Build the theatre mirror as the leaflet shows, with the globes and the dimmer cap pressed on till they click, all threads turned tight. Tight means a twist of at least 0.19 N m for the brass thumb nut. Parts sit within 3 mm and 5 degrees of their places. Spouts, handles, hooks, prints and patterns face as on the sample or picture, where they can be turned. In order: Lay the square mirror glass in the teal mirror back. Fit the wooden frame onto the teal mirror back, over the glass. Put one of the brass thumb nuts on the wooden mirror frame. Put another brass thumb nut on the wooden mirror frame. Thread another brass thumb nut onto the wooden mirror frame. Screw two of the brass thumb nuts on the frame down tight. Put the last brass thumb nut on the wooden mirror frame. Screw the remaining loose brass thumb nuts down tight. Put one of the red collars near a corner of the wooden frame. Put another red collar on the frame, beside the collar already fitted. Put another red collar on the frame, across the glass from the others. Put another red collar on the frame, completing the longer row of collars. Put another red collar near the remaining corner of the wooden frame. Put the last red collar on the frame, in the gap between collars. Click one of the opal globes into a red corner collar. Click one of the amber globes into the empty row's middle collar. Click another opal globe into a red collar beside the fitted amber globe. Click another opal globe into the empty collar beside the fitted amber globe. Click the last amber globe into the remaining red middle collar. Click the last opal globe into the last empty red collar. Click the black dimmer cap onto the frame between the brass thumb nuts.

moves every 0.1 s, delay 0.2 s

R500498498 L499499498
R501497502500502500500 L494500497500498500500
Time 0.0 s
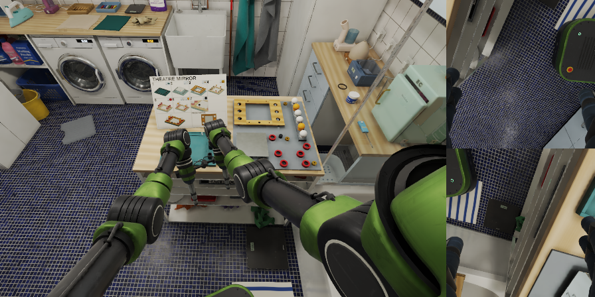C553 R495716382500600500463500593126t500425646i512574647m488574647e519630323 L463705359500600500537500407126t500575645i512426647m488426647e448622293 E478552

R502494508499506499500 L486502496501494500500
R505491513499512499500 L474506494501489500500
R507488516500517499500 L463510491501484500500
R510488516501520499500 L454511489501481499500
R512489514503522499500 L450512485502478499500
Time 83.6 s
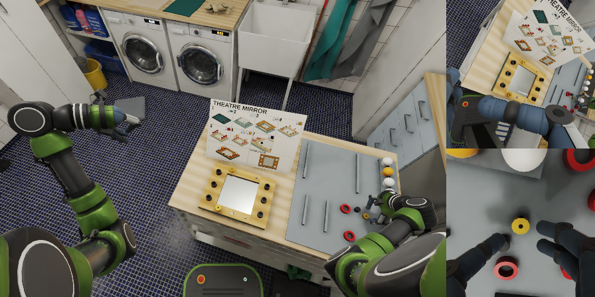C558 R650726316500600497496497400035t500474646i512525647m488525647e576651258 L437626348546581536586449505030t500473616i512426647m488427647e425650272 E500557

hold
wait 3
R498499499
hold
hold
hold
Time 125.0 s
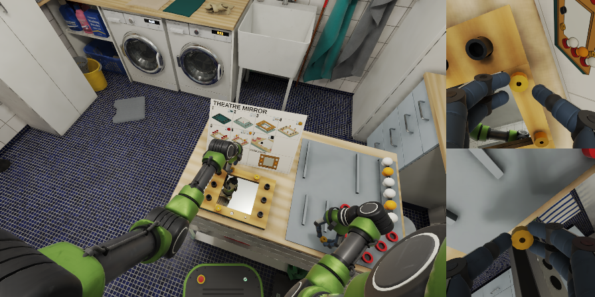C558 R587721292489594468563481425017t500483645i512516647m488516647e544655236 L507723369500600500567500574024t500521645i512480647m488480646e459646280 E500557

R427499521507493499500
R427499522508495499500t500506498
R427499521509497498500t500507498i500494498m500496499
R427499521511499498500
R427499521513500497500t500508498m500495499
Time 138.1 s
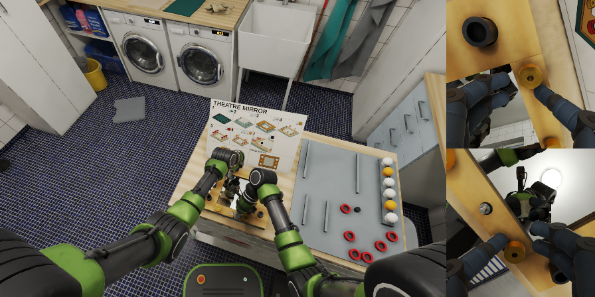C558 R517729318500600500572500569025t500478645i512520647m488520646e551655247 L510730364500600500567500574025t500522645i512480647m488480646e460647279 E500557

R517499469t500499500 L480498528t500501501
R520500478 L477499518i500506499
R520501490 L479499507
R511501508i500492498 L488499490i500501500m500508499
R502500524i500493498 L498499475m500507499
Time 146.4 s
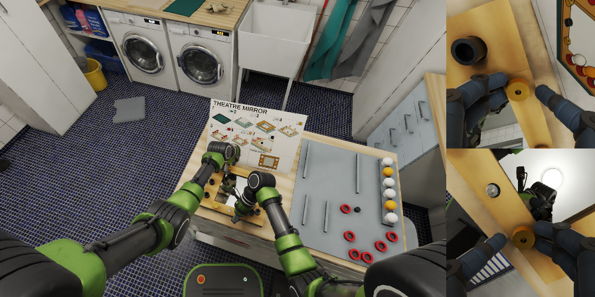C558 R517730315500600500572500569031t500476646i512523647m488524647e552655245 L505730372500600500567500574031t500525645i512477647m488477647e460644284 E500557

R500499500500503500500t500516494i500487496m500486496 L500499499500504500500t500484494i500513496m500513496
R500499499500504500500t500505500i500495500m500494500 L500499499500504500500t500495500i500505500m500505500
R500500499500506500500t500497501i500498501m500501500 L500499500500505500500t500498502i500499501m500500501
R500499499500508500500t500508497i500495498m500493497 L500499499500508500500t500491497i500508497m500507497
R499500499500516500500t500523487i500484492m500481491 L500500499500515500500t500477487i500521491m500520491
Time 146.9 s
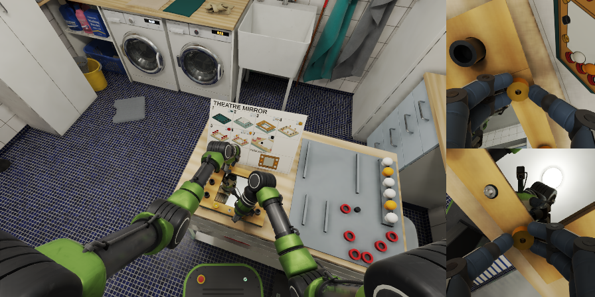C558 R517729316500600500575500566017t500483645i512516646m488517647e552655245 L506730372500600500570500571017t500517645i512482647m488483647e460644285 E500557

R499500499500525500500t500535477i500474486m500471485 L500500499500522500500t500468478i500529485m500528485
R500499499500531500500t500533479 L500499499500528500500
R500499500501535500500i500475488m500473487 L499498499501531500500t500469480i500529486m500528486
R500499500501536500500 L499498499501532499500
R500498500500537500500 L499498499501533499500
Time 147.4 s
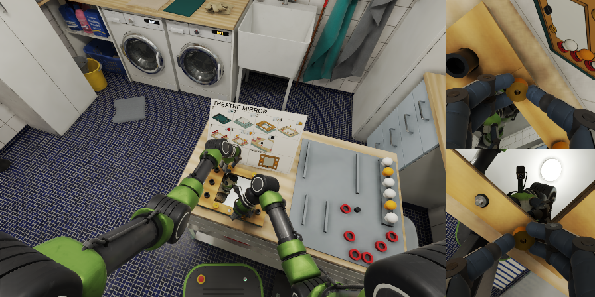C558 R517730315500600500592500539012t500486643i512514644m488515645e553655240 L506730371499600499588501548011t500514643i512485645m488485645e460642289 E500557

R500498499500536501500 L499498499500533499500
R500498500500535501500 L500498499500533499500
R500498499501525501500 L499498499500533499500
R500498499501515500500 L499498499500531499500
L499497500500523499500
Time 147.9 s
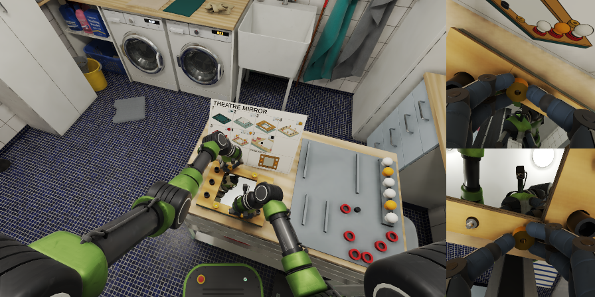C558 R517730316500600500600500493012t500486643i512514645m488515645e555655233 L506730371500600500600500506011t500514643i512485645m488486645e461636297 E500557

hold
hold
hold
hold
hold
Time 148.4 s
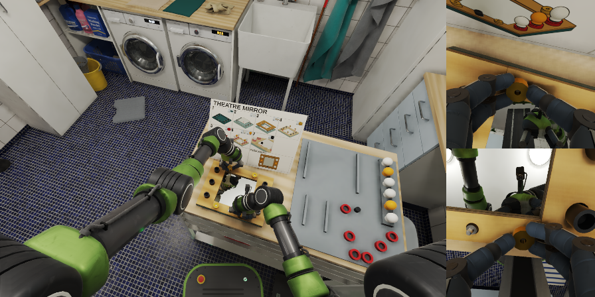C558 R517730316500600500599500488012t500486643i512514645m488515645e555655231 L506730371500600499599500487011t500514643i512485645m488486645e463632302 E500557

R500499499500505500500 L499498500501500500500t500483492i500515494m500514495
R500499499500511500500 L499498500501499500500t500501500i500501500m500501500
R500498499500515500500 L499498500501497500500t500501500i500499500m500499500
R500498499500516500500 L500498500500496500500t500502500i500497500m500497500
R500498499500512501500 L500498500500495500500t500502500i500497500m500496500
L500498500500492500500t500502500i500497500
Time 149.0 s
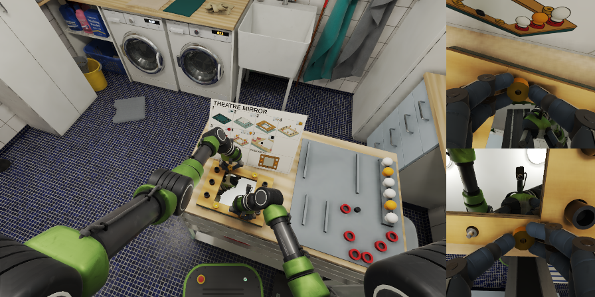C558 R517730316501600500597500477012t500486643i512514645m488515645e556654230 L506730371500600500599500489016t500517644i512483646m488484645e462633301 E500557

L499499499500480500500m500498500
L499499499500466500500
L499499498500455500500
L500499498501449500500t500501500i500498500m500499500
L500499499501448500500t500502500
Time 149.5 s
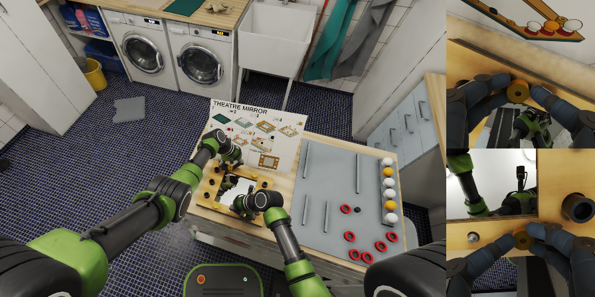C558 R517730316500600500595500470012t500486643i512514645m488515645e556654229 L506730371500600499599500514022t500519644i512480646m488480646e461639294 E500557

L501499499501450500500
L501498500501463499500t500502500m500499500
Lt500503501i500499500m500498500
Li500498501m500498501
Rt500531481i500474487 Lt500503502m500498501
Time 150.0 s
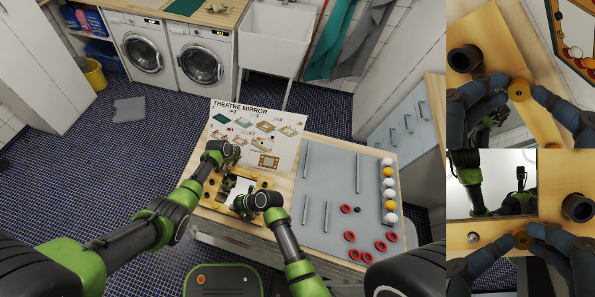C558 R517730316500600500595500470012t500486643i512514645m488515645e556654229 L505730372500600499574501567025t500521644i512478646m488479646e460644286 E500557

Lt500502501
hold
R500499499500502500500 Lt500496500i500504500m500504500
R500498499500506500500 L500499499500501500500t500489500i500512500m500511500
R500498499500511500500 L500499499500502500500t500491497i500508498m500507498
R500498499501515500500 L500499499500504500500t500498500i500503500m500502500
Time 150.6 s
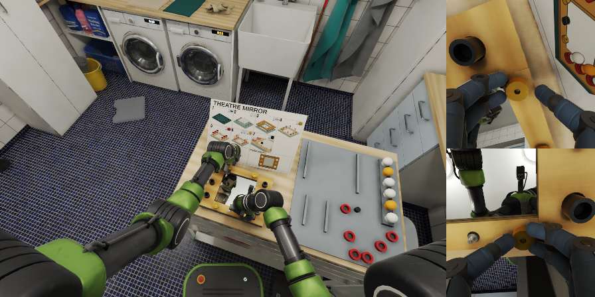C558 R517730316500600500595500469012t500486643i512514645m488515645e556654229 L506730372500600500568500573027t500523645i512478647m488479647e460644285 E500557

R500498499501516500500 L500499499500505500500t500498499i500504498m500503499
R500498499501513500500 L500498499500506500500t500483494i500515495m500514496
L500499499500507500500t500471484i500526488m500525489
L500499499500513500500t500469482i500527487m500526488
L500498499500520500500
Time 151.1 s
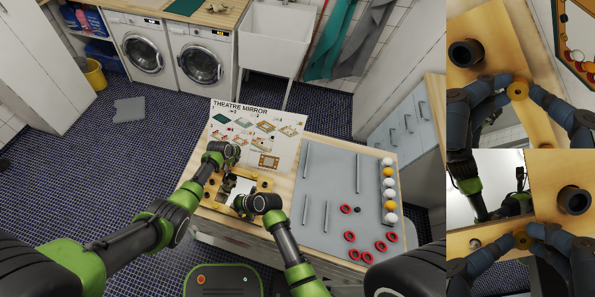C558 R517730316500600500589500453012t500486643i512514645m488515645e557654227 L506730372500600500573500569013t500515644i512484646m488485646e460644285 E500557

L500498499501525500500t500470482i500527487m500526487
L500498499501526500500t500468480i500530485m500528486
L500498499501520499500
Li500529485m500527486
L499498500500506499500
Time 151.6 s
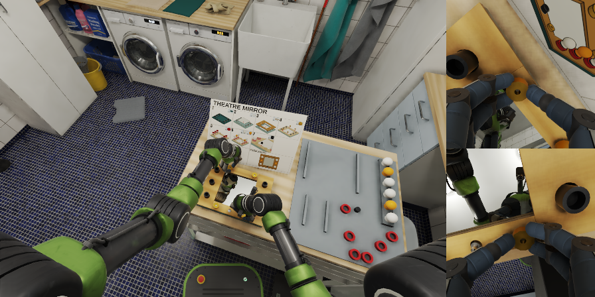C558 R517730316500600500588500452012t500486643i512514645m488515645e557654227 L506730371499600500588501547012t500514644i512484646m488486646e460642289 E500557

hold
hold
hold
R500498499500506501500
R500498499500511501500
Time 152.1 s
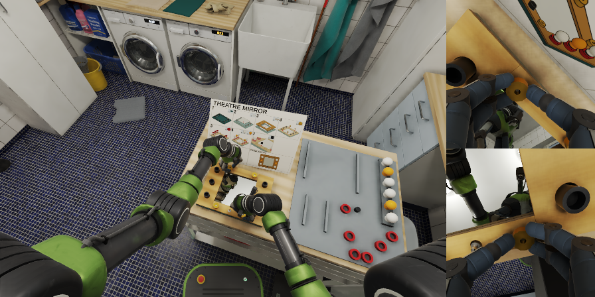C558 R517730316500600500588500452012t500486643i512514645m488515645e557654227 L506730371500600499591500541012t500514643i512484646m488486646e460641290 E500557

R500498499500515500500
R500498499500516500500
R500498499500513500500
hold
hold
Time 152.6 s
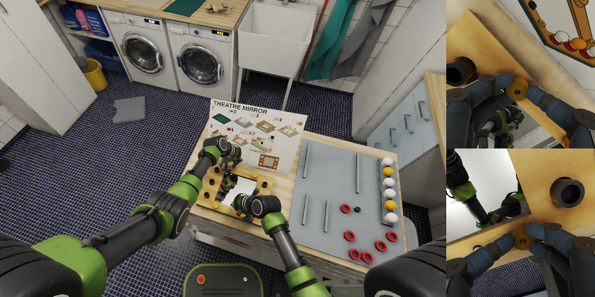C558 R517730316500600500579500439012t500486643i512514645m488515645e558653226 L506730371500600499591500541012t500514643i512484646m488486646e460641290 E500557

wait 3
Rt500517492i500486494m500485494 Lt500483492i500516494m500514494
Rt500499500i500499500m500499500 Lt500501500i500501500m500501500
Rt500499500i500501500m500501500 Lt500501500i500499500m500499500
Rt500498500i500503500m500502500 Lt500502500i500498500m500497500
Rt500498500i500504500m500503500 Lt500503500i500497500m500496500
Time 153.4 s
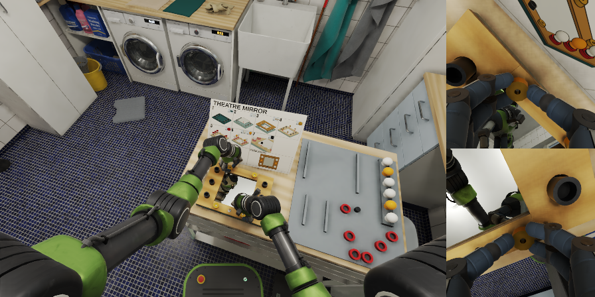C558 R517730316500600500577500437015t500483643i512514645m488516646e558653226 L506730372500600499591500541014t500515644i512483647m488485646e460641290 E500557

Rt500492500i500510500m500509500 Lt500506501i500495500m500493500
Rt500484501i500517501m500515500 Lt500507501i500494500m500493500
Rt500487502m500512501 Li500496500m500493500
Ri500508501 Lm500497500
L500499498t500502501m500499500
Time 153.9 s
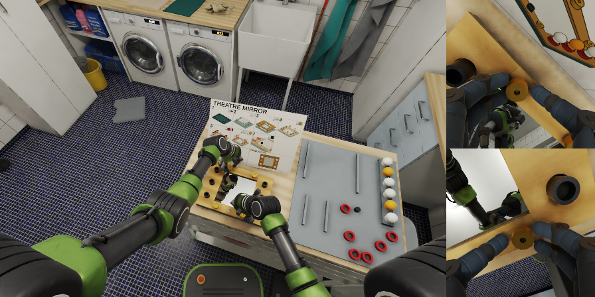C558 R517729316500600500577500436038t500472644i512527646m488527646e559653225 L506730372500600500591500541028t500522645i512477647m488477646e460641290 E500557

Rm500501500 Lm500501500
hold
R500493498 L499493498
R501483498 L499483499m500501500
R511477495498500502500 L494470497501501500500
R529479490495500504500 L485457494502502500500
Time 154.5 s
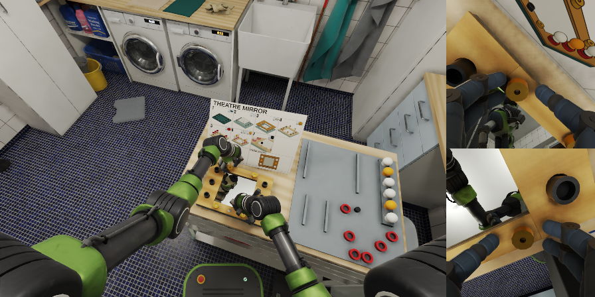C558 R517729316500600500577500436048t500467645i512532646m488532647e559653225 L506729372500600500591500540032t500525646i512476647m488475646e459642289 E500557

R547485484491500507500 L471451490504504499500
R560491480489500508500 L458452486506506499500
R566496478489501509500 L448455484507507498500
R568498477489502509500 L444458482507508498500
R569499477491504508500 L442459482507508498500
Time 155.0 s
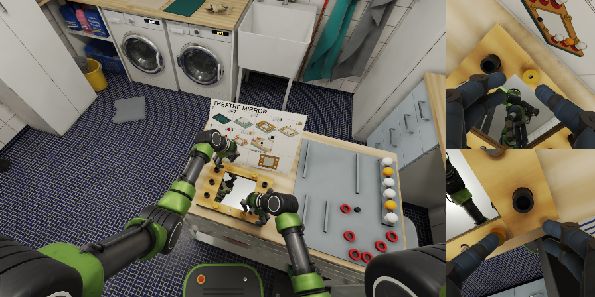C558 R532722311493599491577500436048t500467645i512532646m488532647e552652220 L497713369502600504593497536032t500525646i512476647m488476646e452649277 E500557

R569500477492507506500 L441460482507508498500
R570500476493511505500 L441460482507508498500
R570500475495515503500 L441460482507508497500
R570500475496518502500 L442460481507508497500
R568500475498521500500 L441460481507508497500
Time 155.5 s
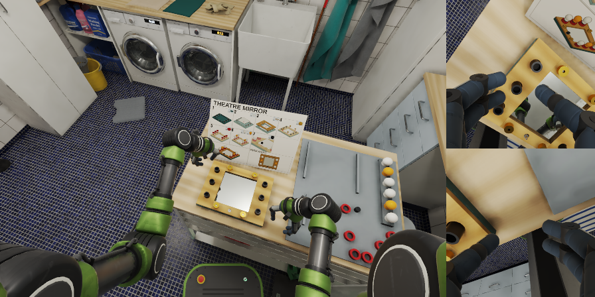C558 R559722303480596481571500429048t500467645i512532646m488532647e542653226 L474697363506599514596491525032t500525646i512476647m488476646e444653264 E500557

R564500476499523498500 L441460481507508497500
R559500478500524496500 L441459482507508497500
R554500480501525495500 L442461483507507496500
R550500481501525494500 L444462483507507496500
R546500482501525493500 L451467485506506497500
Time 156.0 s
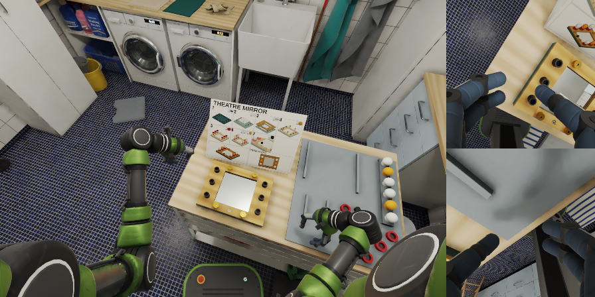C558 R584722294475596487547500412048t500467645i512532646m488532647e538654234 L452681356513596523598484514032t500525646i512476647m488476646e439654259 E500557

R544500483500525493500 L461474488504505498500
R541500484500524492500 L474482492503503499500
R540499485500524492500 L486490495501502499500
R538499486500524492500 L494495498
R536499486500524491500
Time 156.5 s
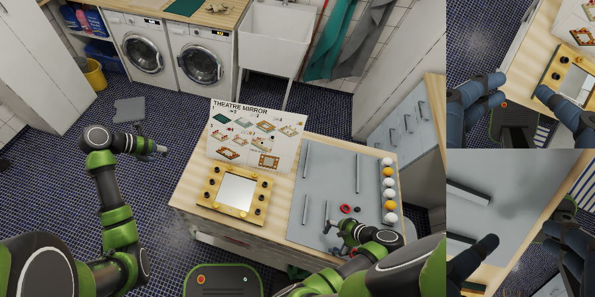C558 R602722288480598496515499401048t500467645i512532646m488532647e538654238 L436670352518594529598479506032t500525646i512476647m488476646e436654260 E500557

R535500487499524491500
R534500487499524491500
R533501487498524492500
R533503488498523492500
R529507489498521493500
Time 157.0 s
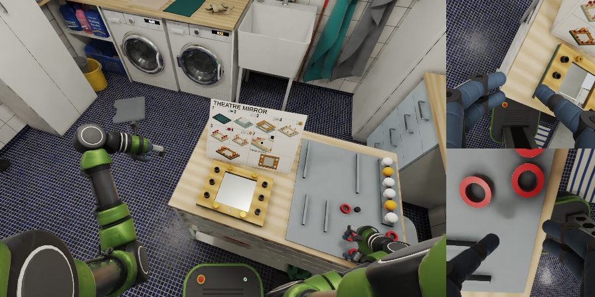C558 R617722283491600500481498402048t500467645i512532646m488532647e537654240 L435669352519594528598479505032t500525646i512476647m488476646e435654261 E500557

R522512492498516494500
R514512494498510496500
R507509497
hold
R500501499500501499500
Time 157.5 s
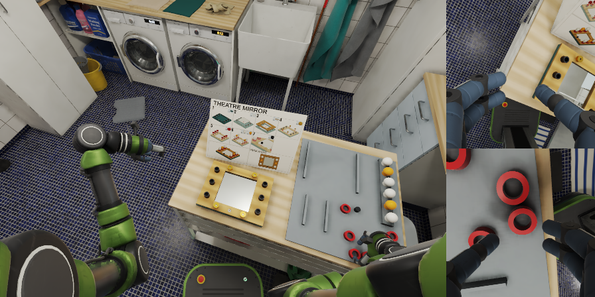C558 R626725280498600498459498409048t500467645i512532646m488532647e539654240 L435669352519594528598479505032t500525646i512476647m488476646e435654261 E500557

hold
hold
hold
R500509498
R499517498
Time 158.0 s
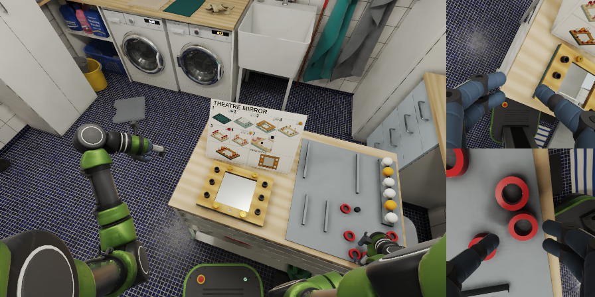C558 R627726280499600498458498409048t500467645i512532646m488532647e538654240 L435669352519594528598479505032t500525646i512476647m488476646e435654261 E500557

R499523498
R499522498
R500515498
hold
hold
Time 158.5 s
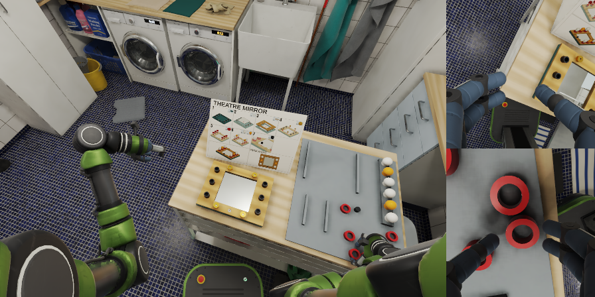C558 R626733279499600498458498409048t500467645i512532646m488532647e539655240 L435669352519594528598479505032t500525646i512476647m488476646e435654261 E500557

R500501499
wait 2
Rt500504500i500496500m500496500
Rt500505500i500495500m500495500
Rt500505500i500495500m500495500
Rt500505500i500495500m500495500
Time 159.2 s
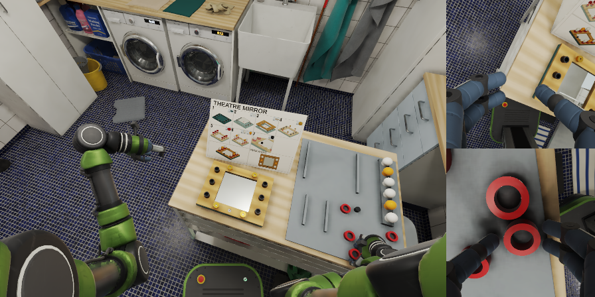C558 R626734279499600498458498409045t500469645i512530647m488530647e540655241 L435669352519594528598479505032t500525646i512476647m488476646e435654261 E500557

Rt500504499i500497499m500497499
Rt500514496i500490497m500490497
Rt500517494i500487496m500486496
Ri500488497
R500497500t500513496
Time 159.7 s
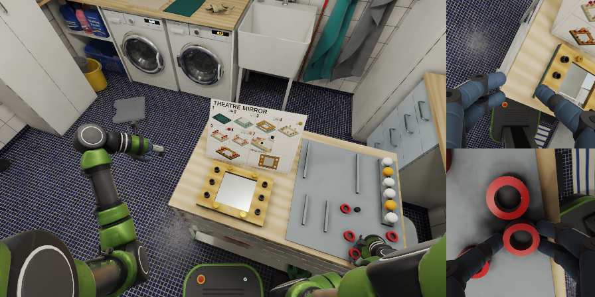C558 R626734279499600498458498409032t500476644i512524645m488525646e540655241 L435669352519594528598479505032t500525646i512476647m488476646e435654261 E500557

R500488500i500490498m500488497
R498476500500499500500t500512497
R492465502501494502500t500511497m500489497
R484458505501489503500i500491498
R476464508502483505500t500510497i500492498m500491498
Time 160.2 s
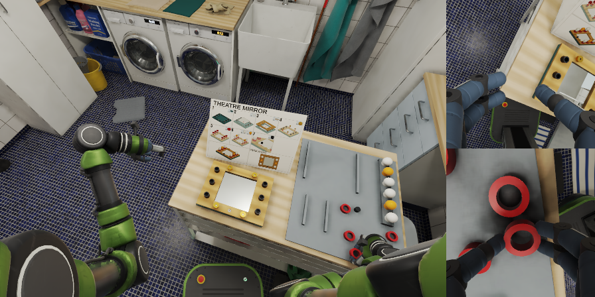C558 R626730279499600498458498409031t500476644i512523646m488524646e538654240 L435669352519594528598479505032t500525646i512476647m488476646e435654261 E500557

R471474510502479505500t500509498i500493498
R468486512502476506500t500508498m500492498
R466494513501475506500i500494498
R465498514501475507500t500508498i500494499m500493498
R465500513500475507500t500507498i500495499
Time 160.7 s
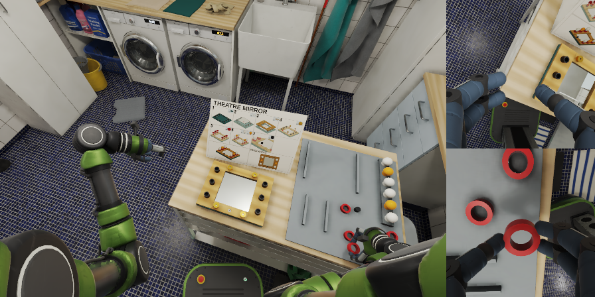C558 R616719283494600499482498402031t500476645i512523646m488524646e535654238 L435669352519594528598479505032t500525646i512476647m488476646e435654261 E500557

R465500513500475507500
R464500514500475506500
R464499514499476506500
R463499515499476506500
R462499515499475506500
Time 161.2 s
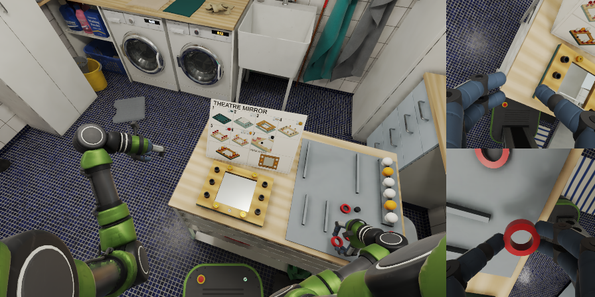C558 R602719289486599495517498401031t500476645i512524646m488524646e536654236 L435669352519594528598479505032t500525646i512476647m488476646e435654261 E500557

R461500515499475506500
R459500516498475506500
R458500516498475505500
R456500517497475505500
R454500517498475504500
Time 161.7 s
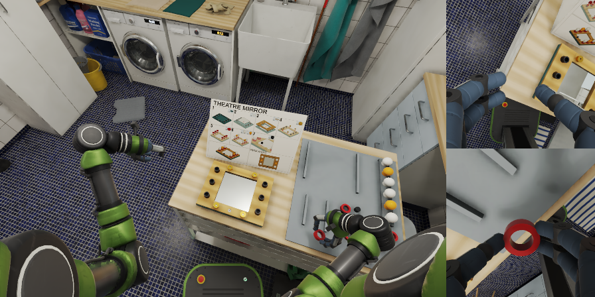C558 R586719295482598487549498413031t500476645i512524646m488524646e539654233 L435669352519594528598479505032t500525646i512476647m488476646e435654261 E500557

R452499518498475504500
R449499519498475503500
R445499521498475503500
R441500523498475502500
R437500525499476501500
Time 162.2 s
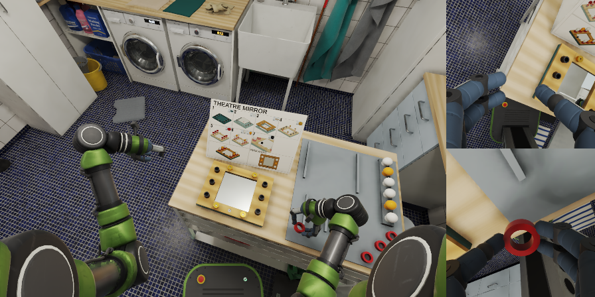C558 R568719302484596477576497435031t500476645i512524646m488524646e545654231 L435669352519594528598479505032t500525646i512476647m488476646e435654260 E500557

R434500525500477501500
R432499526502479501500
R431499526503481500500
R430499526505484500500
R430499526506487499500
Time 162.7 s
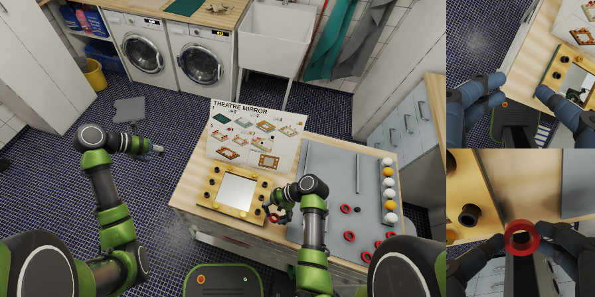C558 R543719312492596472593497463031t500476645i512524646m488524646e551655237 L435669351519594528598479505032t500525646i512476647m488476646e435654260 E500557

R430499526507489499500
R430499526508491499500
R430499526509493500500
R430499526510496500500
R431499526511497499500
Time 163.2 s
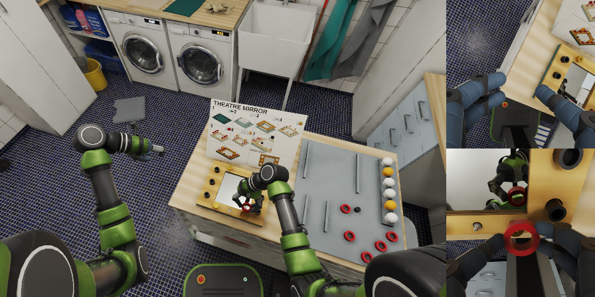C558 R515719323499598479598497480031t500476645i512524646m488524646e551655248 L435669351519594528598479505032t500525646i512476647m488476646e436654260 E500557

R432499526512499499500
R434501525512499499500
R439504523511500499500
R453510517509500500500
R470514511
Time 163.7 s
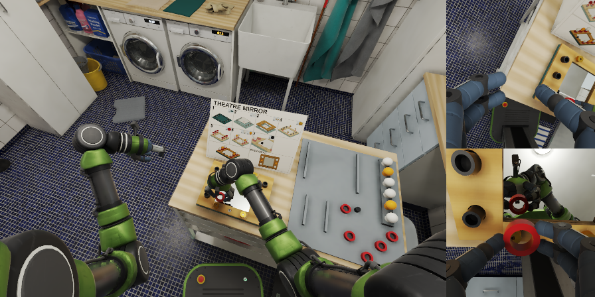C558 R489719333502600493599497483031t500476645i512524646m488524646e544654259 L435669351519594528598479505032t500525646i512476647m488476646e436654260 E500557

R485513505
hold
hold
R501500499501500500500
hold
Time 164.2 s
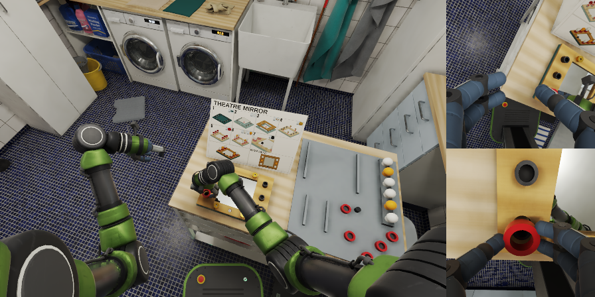C558 R478724337502600499599498483031t500476645i512524646m488524646e541653263 L435669351519594528598479505032t500525646i512476647m488476646e436654260 E500557

hold
hold
R502500499
R502502499
R502503499
R501504499
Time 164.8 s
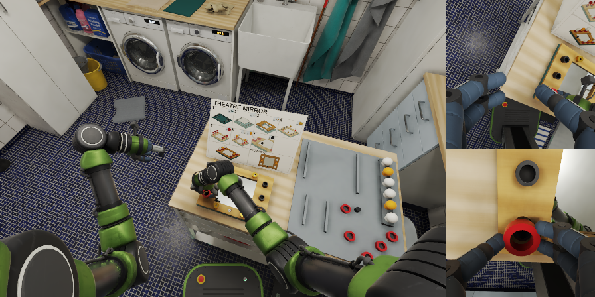C558 R478724337502600500599498483031t500476645i512524646m488524646e541653263 L435669351519594528598479505032t500525646i512476647m488476646e436654260 E500557

R501503500t500506499i500494498m500494499
hold
R500500499
R501500498
Ri500496499
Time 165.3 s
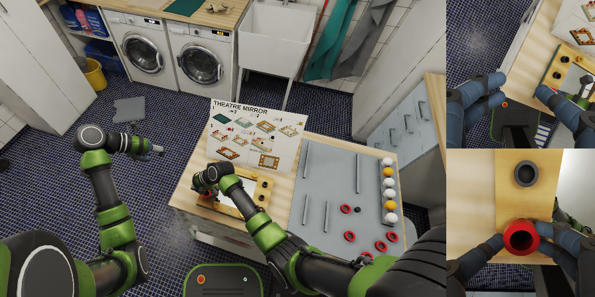C558 R479725338502600500599498483032t500475645i512523646m488524646e540653263 L435669351519594528598479505032t500525646i512476647m488476646e436654260 E500557

R502500499t500505499m500495499
hold
R501501500i500497499m500496499
R500503499t500505499
hold
hold
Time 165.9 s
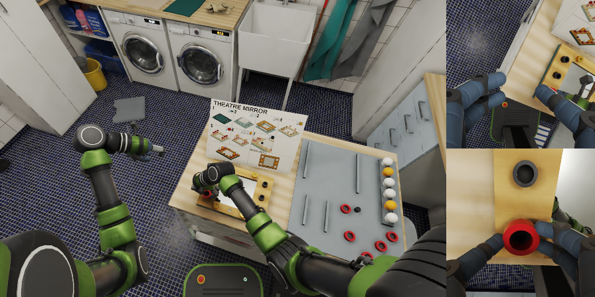C558 R479726337502600500599498483032t500475645i512523646m488524646e541653263 L435669351519594528598479505032t500525646i512476647m488476646e436654260 E500557

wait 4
R502499499
hold
hold
hold
R501504499
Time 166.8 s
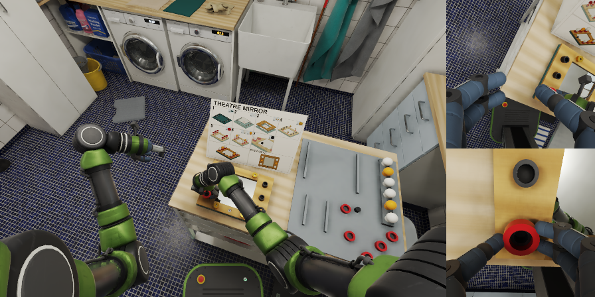C558 R479726337502600500599498483032t500475645i512523646m488524646e541653263 L435669351519594528598479505032t500525646i512476647m488476646e436654260 E500557

R501508499
R501510499
R501508499
R501505499
hold
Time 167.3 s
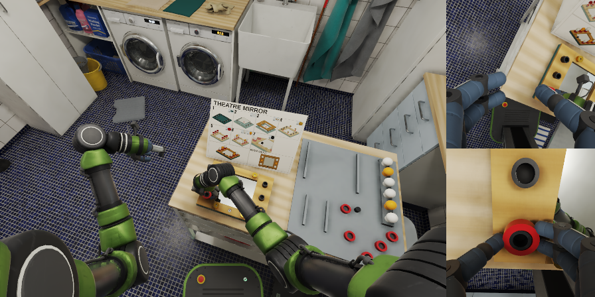C558 R479729337502600500599498483032t500475645i512523646m488524646e540653263 L435669351519594528598479505032t500525646i512476647m488476646e436654260 E500557

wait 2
Rt500502500i500498500m500498500
Rt500501500i500500501m500500501
Rt500498500i500502500m500502500
Rt500497500i500503500m500503500
Rt500496500i500504500m500504500
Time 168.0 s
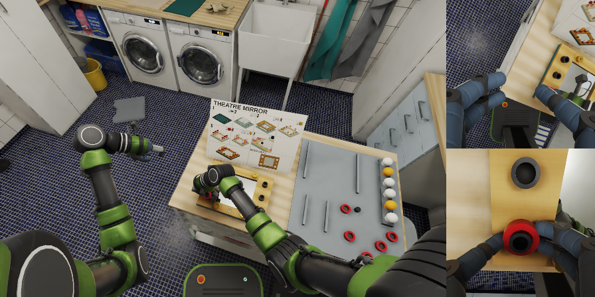C558 R479730337502600500599498483033t500474645i512524646m488525647e540653263 L435669351519594528598479505032t500525646i512476647m488476646e436654260 E500557

Rt500493500i500506500m500506500
Rt500493500
Rt500493500i500504500
Rt500495500
hold
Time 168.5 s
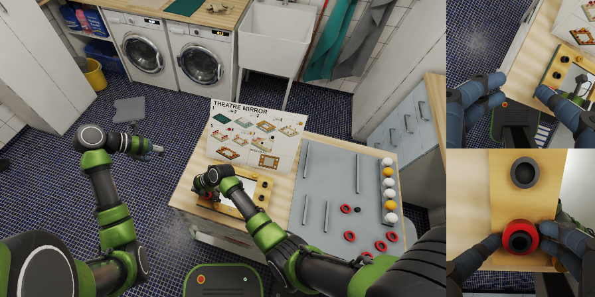C558 R479730337502600500599498483046t500468645i512530646m488531647e540653263 L435669351519594528598479505032t500525646i512476647m488476646e436654260 E500557

R500499500t500501500
hold
R500493499t500503500
R501484499
R509475496500501500500t500501500
R523470493500503500500
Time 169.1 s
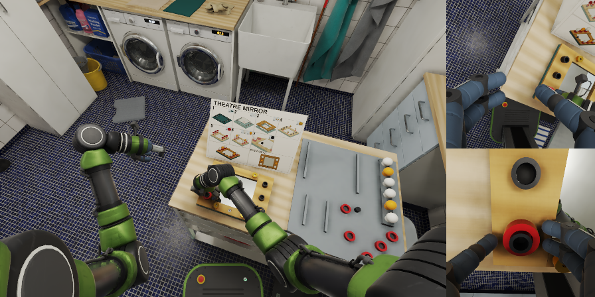C558 R479729337502600500599498483049t500466645i512531646m488532647e540653263 L435669351519594528598479505032t500525646i512476647m488476646e436654260 E500557

R540473488500505500500
R554482484500507500500
R563491481500508500500
R567497480500509500500
R569499479500509500500
